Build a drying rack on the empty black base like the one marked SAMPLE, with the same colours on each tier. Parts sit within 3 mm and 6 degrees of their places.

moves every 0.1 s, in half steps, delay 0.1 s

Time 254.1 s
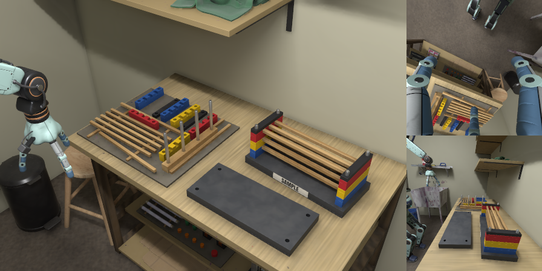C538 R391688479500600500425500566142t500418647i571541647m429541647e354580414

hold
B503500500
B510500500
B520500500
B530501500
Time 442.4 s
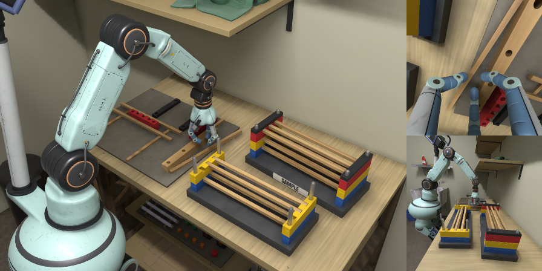C538 R496734557501600500434501575028t500478646i519511646m481511646e448613513

R500516502
R500530502
R500540502
R500542500
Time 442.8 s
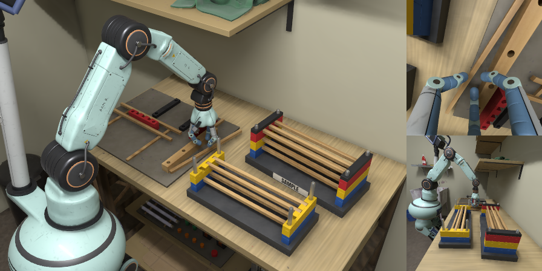C538 R496740557501600500434501575028t500478646i519511646m481511646e450616516

R500536500
R500526500
Ri500503501
R498506502
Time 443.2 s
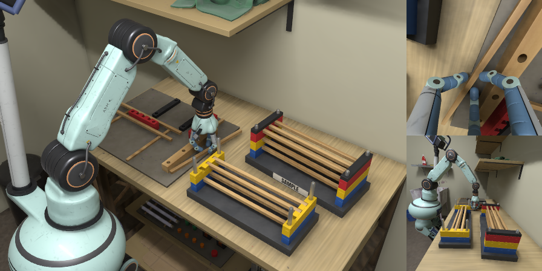C538 R497745557500600500434500575026t500478646i518507645m481511646e452619517

Ri501505502
R498502502t500505500i496502501m504497500
hold
Rt500505500i495501500
Rt500499500i499503500m504498500
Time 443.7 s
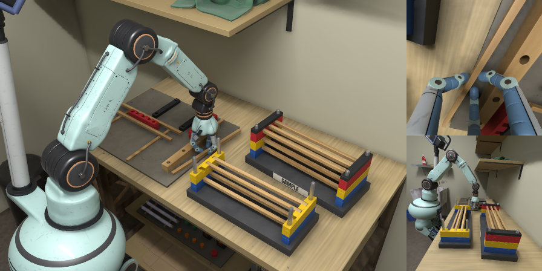C538 R496746557500600500434500575020t500482647i516507646m484509647e452619518

Rt500499500m504498500
Rm505498500
Rm505497500
Rm505497500
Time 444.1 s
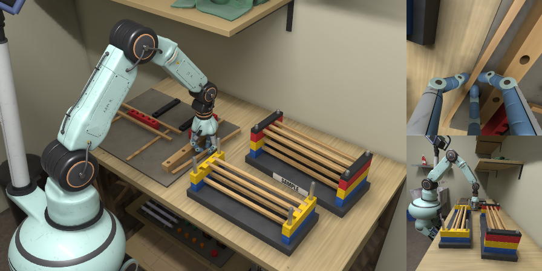C538 R497746557501600500434500575018t500480647i516507646m488508647e452619518

Rm505496500
Rm505496500
Rm506496499
Rt500504498i497501499m504497497
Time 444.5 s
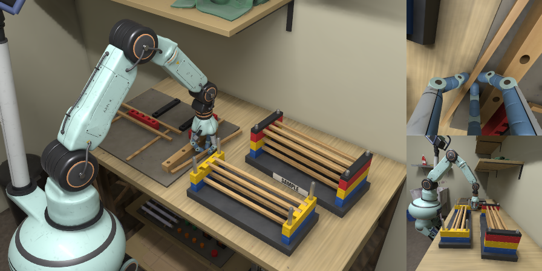C538 R497745557501600500434500575015t500480647i516507646m492505648e452619518

Rt500508497i493498497m507495495
hold
R500498500m504495496
R500484500i499499500m503494497
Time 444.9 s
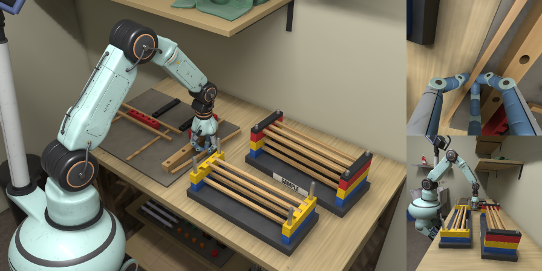C538 R496746557501600500434500575009t500482647i511506644m495506646e452619518

R500470500
R500460500
R500458500
R500464500500500502500
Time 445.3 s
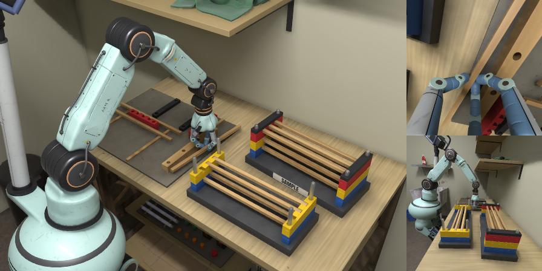C538 R496739557501600500434500575009t500482647i511506644m495506646e449615515

R500472500i500498500m502493498
R500484500
hold
hold
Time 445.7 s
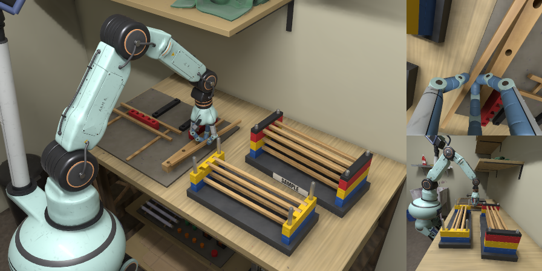C538 R496734557500600500434500575010t500481647i511506645m495505646e448613513

hold
R499478496500502500500i501498500m501493497
R497454488500506500500
R493432473500514500500
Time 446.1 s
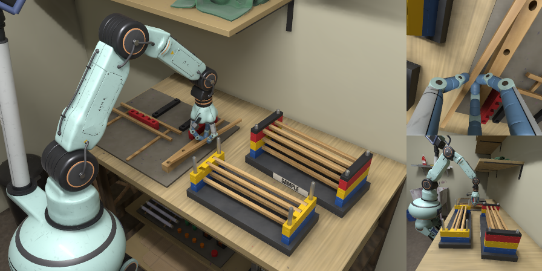C538 R496728555500600500437500577010t500481647i511505645m495505646e446611511

R491420459498520500500
R493418448498526500500
R494420440498530500500
R499424432496536501500
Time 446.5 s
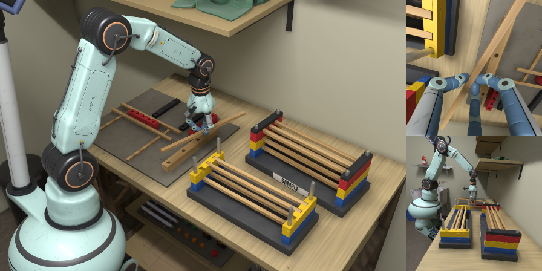C538 R494712546501600500451500587010t500481647i511505645m494505646e436602501

R507430425496542501500
R522446423496546501500
R536462421496550499500
R550484421496552499500
